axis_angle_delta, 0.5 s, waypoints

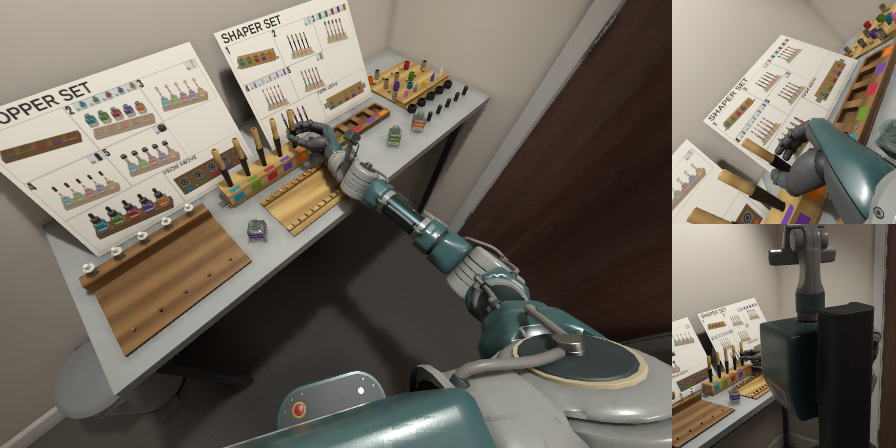R 704 -63 88, 51 86 -2, 86 -51 -1, 19, tips 16 28 125, 24 63 126, 7 62 125, -10 41 59, -22 41 53. Base. Camera 122 -21 533, 53 -14 -83, -25 -97 0

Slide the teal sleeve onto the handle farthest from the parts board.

position: -6.2 -10.6 2.8; rotation: -0.92 0.37 0.13 32.6; gripper: 3.1; thumb: -0.1 -0.5 0.0; index: 0.0 0.7 0.0; middle: -0.1 0.7 0.0; ring: 0.0 -0.1 0.6; little: 0.1 -0.2 0.6
base: 0.0 0.0 0.0
